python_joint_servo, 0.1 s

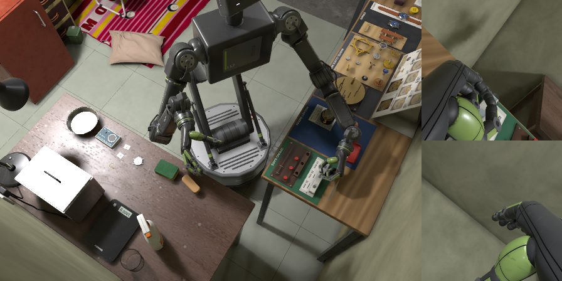R joints 31 34 11 138 24 -81 104, 491 -301 1249, 84 54 -7, 54 -84 6, 96, tips 15 -12 123, 21 106 124, 4 106 125, -13 107 122, -28 104 102. L joints 32 25 -22 59 109 -52 -7, 588 134 861, -9 -95 -30, -100 9 -1, 0, tips 17 -40 106, 19 -51 108, 7 -45 63, -10 -43 56, -22 -42 51. Torso joints 428. Base. Camera 951 -455 2338, -42 15 -90, 40 92 -3
right.servo_j([0.537, 0.593, 0.196, 2.413, 0.411, -1.406, 1.819])
right.gripper.move(0.096)
right.move_thumb(0.015, -0.012, 0.123)
right.move_index(0.021, 0.106, 0.124)
right.move_middle(0.004, 0.106, 0.125)
right.move_ring(-0.013, 0.107, 0.122)
right.move_little(-0.028, 0.104, 0.102)
left.servo_j([0.556, 0.433, -0.386, 1.033, 1.904, -0.913, -0.126])
left.gripper.move(0.000)
left.move_thumb(0.017, -0.040, 0.106)
left.move_index(0.019, -0.051, 0.108)
left.move_middle(0.007, -0.045, 0.063)
left.move_ring(-0.010, -0.043, 0.056)
left.move_little(-0.022, -0.042, 0.051)
torso.move(0.428)
base.move(0.000, 0.000, 0.000)

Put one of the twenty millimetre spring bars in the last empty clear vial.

left.servo_j([0.557, 0.431, -0.385, 1.022, 1.905, -0.916, -0.136])
left.move_thumb(0.019, -0.046, 0.103)
left.move_index(0.020, -0.045, 0.104)
